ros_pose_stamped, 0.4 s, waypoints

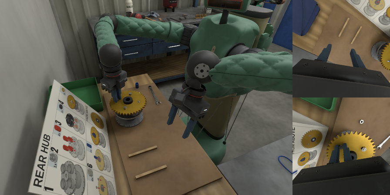R 728 82 127, 0 0 -100, -89 -46 0, 13. L 626 396 191, 30 5 -95, 16 -99 0, 60. Camera 883 673 616, -35 -69 -63, -88 47 -1
right_pose: {position: {x: 0.7282, y: 0.0824, z: 0.1270}, orientation: {x: -0.855, y: 0.519, z: -0.001, w: 0.001}}
right_gripper: {position: 0.0133}
left_pose: {position: {x: 0.6263, y: 0.3961, z: 0.1906}, orientation: {x: -0.984, y: -0.080, z: -0.156, w: 0.012}}
left_gripper: {position: 0.0600}

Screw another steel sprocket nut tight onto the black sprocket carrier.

right_pose: {position: {x: 0.7281, y: 0.0819, z: 0.1264}, orientation: {x: -0.848, y: 0.530, z: -0.001, w: 0.000}}
right_gripper: {position: 0.0092}
left_pose: {position: {x: 0.6262, y: 0.3962, z: 0.1904}, orientation: {x: -0.985, y: -0.080, z: -0.156, w: 0.012}}
